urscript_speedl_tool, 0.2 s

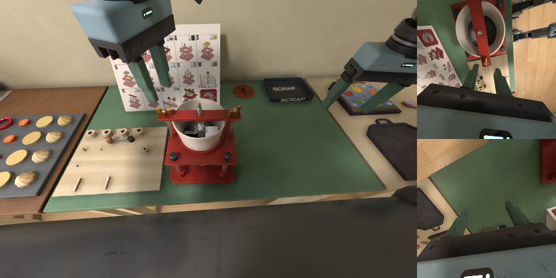R 326 228 248, 1 100 0, -99 1 11, 81. L -93 161 222, 1 100 -1, -38 -1 -92, 35. Base. Head -4 56. Camera 451, 0 83 55, 100 0 0

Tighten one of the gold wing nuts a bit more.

speedl(in_tool([0.000, 0.000, 0.000, 0.00, 0.00, 0.00]), a=5) # right
rq_move(67) # right
speedl(in_tool([-0.022, 0.005, 0.111, 0.00, 0.00, -0.25]), a=5) # left
rq_move(174) # left
set_base([0.000, 0.000, 0.00])
set_head([0.00, 0.00])
